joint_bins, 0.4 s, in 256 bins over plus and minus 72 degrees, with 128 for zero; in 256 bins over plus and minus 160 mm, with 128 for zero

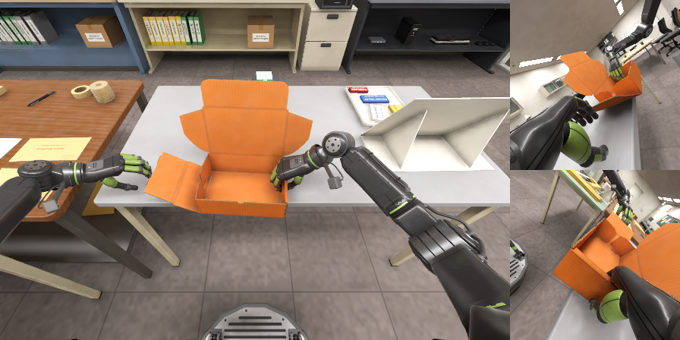R joints 42 29 -44 84 78 -74 -57, 493 -97 800, 6 4 -100, 3 100 4, 3, tips 16 45 121, 20 63 125, 4 64 123, -13 63 121, -27 64 109. L joints 30 59 -35 65 139 -70 -95, 490 350 843, 22 -51 -83, -33 76 -55, 50, tips 15 -14 124, 21 -79 125, 4 -79 125, -13 -80 122, -27 -82 109. Torso joints 399. Base. Head 0 50. Camera 100 3 1364, 64 0 -77, 0 -100 0

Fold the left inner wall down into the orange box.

128 128 128 128 128 128 128 0 128 127 128 128 128 128 129 127 128 129 127 127 128 128 128 132 124 125 139 122 130 136 133 128 128 128 128 128 128 128 128 128 128 128 128 128 128 128 128 128 128 128 128 128
